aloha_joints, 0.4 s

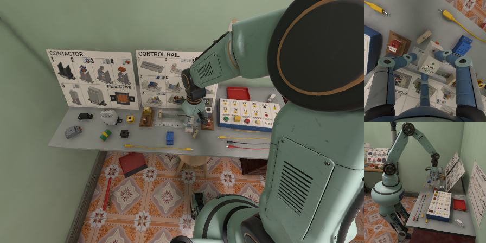R joints -25 19 115 -5 40 -58, 380 180 109, -1 -2 -100, 6 100 -2, 45, tips 0 -28 146, 28 14 146, -29 14 146. Torso joints 288. Base. Camera 39 213 673, 51 2 -86, 4 -100 0
[-0.438, 0.340, 2.007, -0.095, 0.703, -1.005, 0.32, 0.000, -0.028, 0.146, 0.028, 0.014, 0.146, -0.029, 0.014, 0.146, 0.288, 0.000, 0.000, 0.000]

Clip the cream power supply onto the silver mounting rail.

[-0.548, 0.534, 1.680, -0.092, 0.831, -0.938, 0.21, 0.000, -0.028, 0.145, 0.023, 0.013, 0.145, -0.023, 0.014, 0.145, 0.288, 0.000, 0.000, 0.000]
